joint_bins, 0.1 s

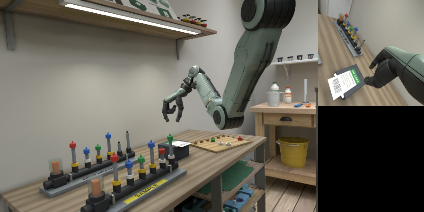R joints 52 28 101 39 -108 -46, 521 -347 193, 4 5 -100, 97 24 5, 18, tips 19 30 149, 20 82 150, 8 52 89, -14 48 80. Torso joints 655. Base. Camera 102 762 378, 40 -91 -10, -92 -40 -6

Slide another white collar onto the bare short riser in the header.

136 129 121 130 126 118 38 128 128 128 128 128 128 128 128 128 128 128 128 128 128 128 128
